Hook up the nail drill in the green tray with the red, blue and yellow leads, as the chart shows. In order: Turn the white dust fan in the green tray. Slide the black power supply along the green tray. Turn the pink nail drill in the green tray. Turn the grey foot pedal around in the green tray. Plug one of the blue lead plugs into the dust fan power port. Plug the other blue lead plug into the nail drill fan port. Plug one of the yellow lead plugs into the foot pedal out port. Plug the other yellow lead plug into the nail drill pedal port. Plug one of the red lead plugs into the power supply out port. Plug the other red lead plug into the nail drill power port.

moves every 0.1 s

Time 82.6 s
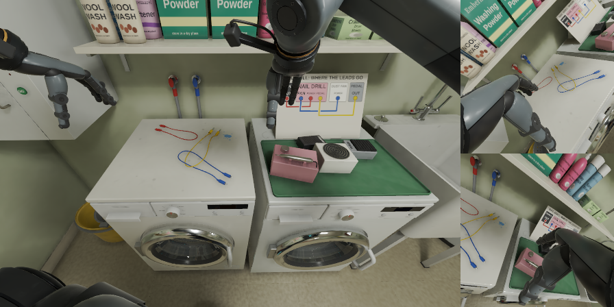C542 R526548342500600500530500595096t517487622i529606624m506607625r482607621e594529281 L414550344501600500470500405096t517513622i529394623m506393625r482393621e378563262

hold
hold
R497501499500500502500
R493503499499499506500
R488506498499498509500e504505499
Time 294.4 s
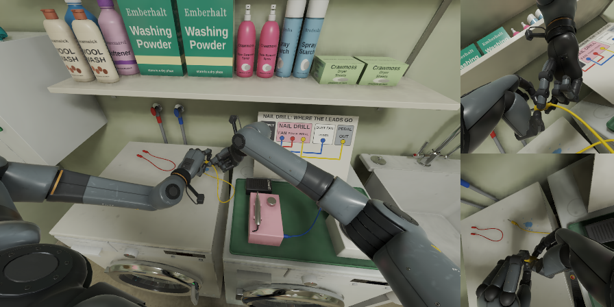C542 R482617365413542476524580555000t521540624i525564623m506544575r487541567e571580287 L477618371525569568477572435004t517469608i525443610m506455563r486457556e391554294

Lt500502500i500498500
Lt500503500i500498500
Lt501506500i501492500m500501502r500501502
Lt500507501i501490499m500501506r500502506
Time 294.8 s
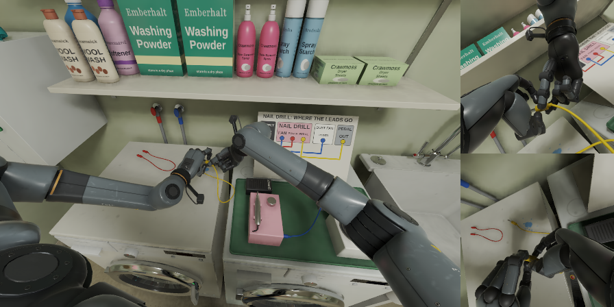C542 R482617365413542476524580555000t521540624i525564623m506544575r487541567e571580287 L477618370525569568477572435010t517474608i525438610m506455564r486457557e391554294

Lt500503500i501492499m500502507r500503506
Lm500501507r500502507
Li500499500m500500506r500501505
hold
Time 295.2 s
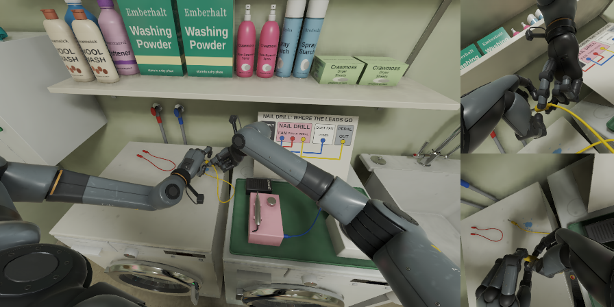C542 R482617365413542476524580555000t521540624i525564623m506544575r487541567e571580287 L477618370525569568477572435014t517475608i526432609m506457573r487460565e391554294

Lr500500502
hold
R502500499 L499499498m500500501
R510501493 L495493493
R519502488 L490489491499500501500
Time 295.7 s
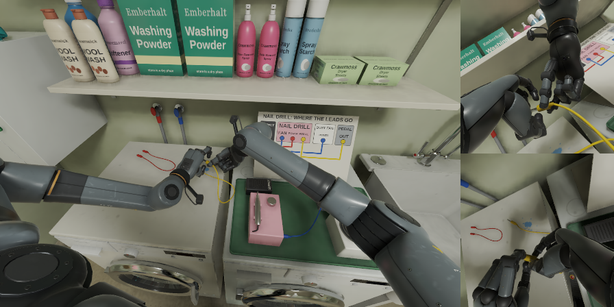C542 R484617364413543475524580555000t521540624i525564623m506544575r487541567e573581286 L476617369525569568477572435014t517475608i526432609m506456575r487460567e390552293

R522502486e526504490 L485492497494501503500
R520501487e522503491 L481501508489502504500
R512501493 L478514525484503506500
L476526538481504507500
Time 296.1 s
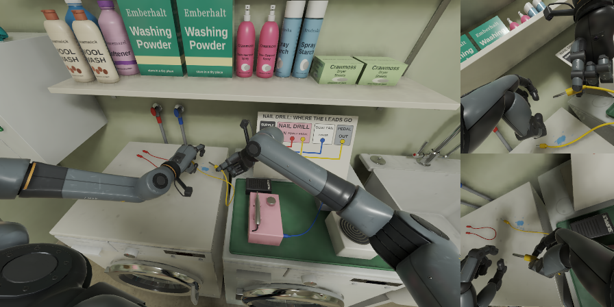C542 R491618359413542476524580555000t521540624i525564623m506544575r487541567e581583283 L468618373522580556471560425014t517475608i526432609m506456575r487460567e388545289

R499501501 L476530544482504507500
L477531544484504507500
L478530543485504507500
L478531542484503507500
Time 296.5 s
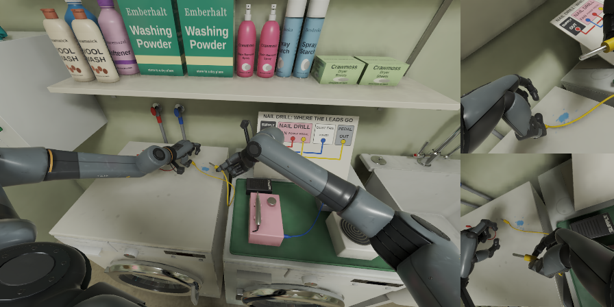C542 R491618359413543476524580555000t522540624i525564623m506544575r487541567e582583282 L458632390516593533461536415014t517475608i526432609m506456575r487460567e392551296

L478531542483503508500
L479530541482504509500
L483525534485504509500e535512532
L489521523490502507500e528516523
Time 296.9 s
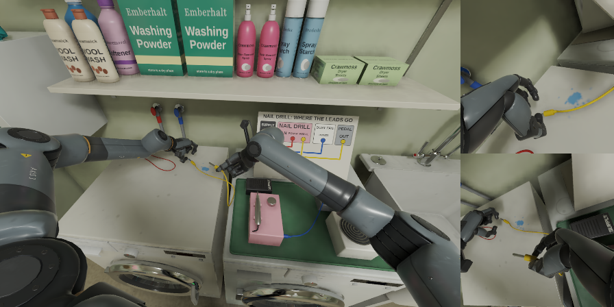C542 R491618359413542476524580555000t522540624i525564623m506544575r487541567e582583282 L449645406506599508454510412014t517475608i526432609m506456575r487460567e405556310

L493519511495501504500
L498514503
L499509499
L500503500500499500500
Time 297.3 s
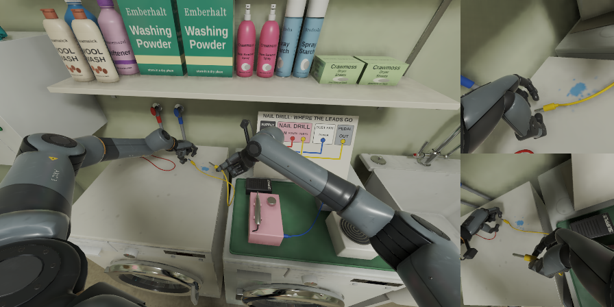C542 R491618359413542476524580555000t522540624i525564623m506544575r487541567e582583283 L448651408503600503452504412014t517475608i526432609m506456575r487460567e410561313

L500500500
hold
L501501500500501500500
L505507501500506501500
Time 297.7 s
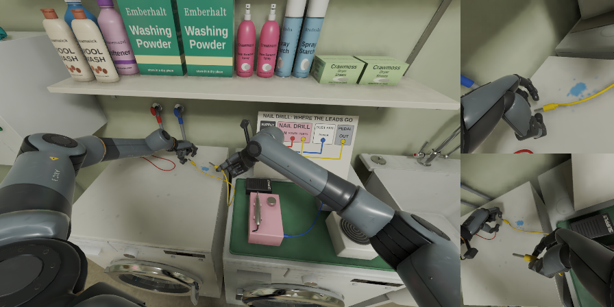C542 R491618359413542476524580555000t522540624i525564623m506544575r487541567e582583283 L448651409503600503453504412014t517475608i526432609m506456575r487460567e410562313

L509514501501510501500
L508515501501508501500
L504513501500504500500
L501510500
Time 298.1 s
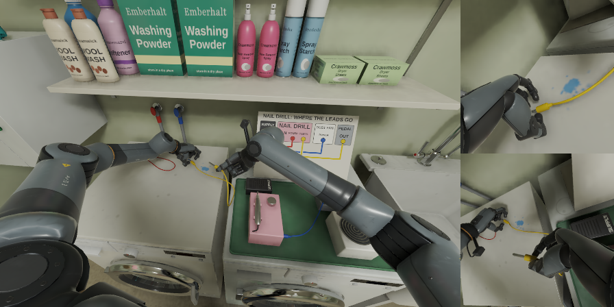C542 R491618359413542476524580555000t522540624i525564623m506544575r487541567e582583282 L450657409503600503443504418014t517475608i526432609m506456575r487460567e413569314

L500508499
L500504500
hold
hold
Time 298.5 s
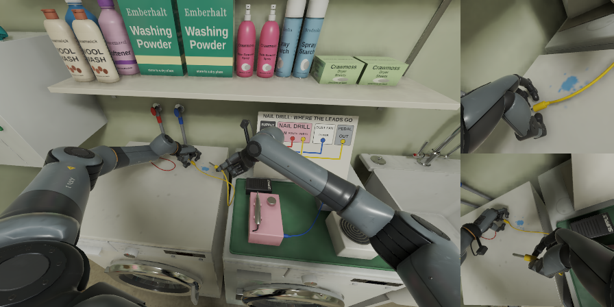C542 R491617359413542476524580555000t522540624i525564623m506544575r487541567e582583283 L450659409503600503443504418014t517475607i526432609m506456575r487460567e414571315

hold
L500501501t500495500i500505500
L500500501
Li500505500
Li500505500
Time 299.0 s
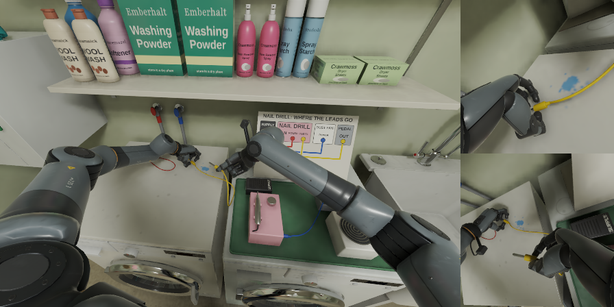C542 R491618359413542476524580555000t522540624i525564623m506544575r487541567e582583283 L450659409503600502443504418008t517471607i525437609m506456575r487460567e414570314

Li500505500
Lt500499501i500505500
Lt500498501i500505500
Lt500497500i500505500
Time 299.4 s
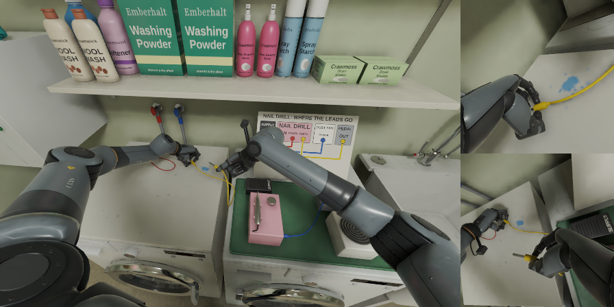C542 R491618359413542476524580555000t522540624i525564623m506544575r487541567e582583283 L450659409503600503443504418004t517470608i525442609m506456575r487460567e414570314

Lt500501500i500501500
Lt501498499i500502498m500500499r500500499
Lt501495497i500504496m500500497r500500497
Lt501493497i500506496
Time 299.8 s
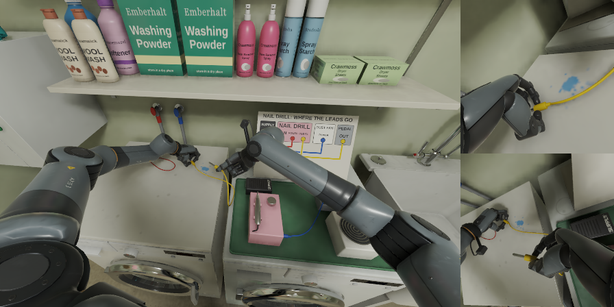C542 R491618359413542476524580555000t522540624i525564623m506544575r487541567e582583283 L450659409503600503443504418003t517469607i525444608m506456574r487460565e414570314

Lm500500497r500500497
Lt501493498i500506498m500500497r500500497
Lm500500497r500500497
L500499500m500500497r500500497
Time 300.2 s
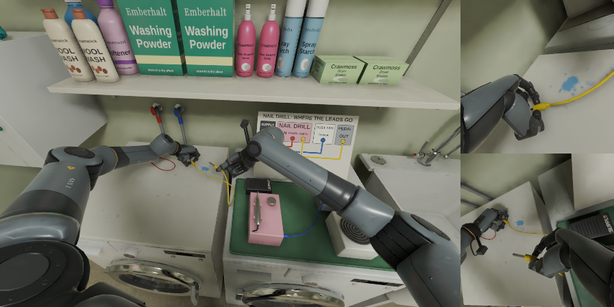C542 R491618359413542476524580555000t522540624i525564623m506544575r487541567e582583283 L450659409503600503443504418001t517468607i525444608m506456570r487460562e414570314

L500493500
L500484499m500500497r500499497
L502475495502500498500
R502498500 L504469489503500496500
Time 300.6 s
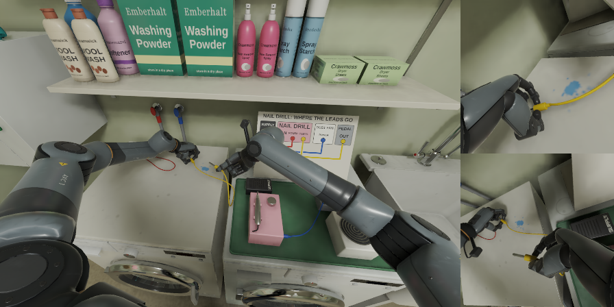C542 R491618359413542475524580555000t522540624i525564623m506544575r487541567e582583282 L451653408504600504443505418001t517468607i525444609m506456567r487459558e411565313

R511489500502499498500 L509463481505501492500m500500497r500499499
R522479501504498497500 L512459474508501489500
R530471501505498497500 L514457469509501488500
R534468500506498496500 L515456469509501488500m500499499r500499499
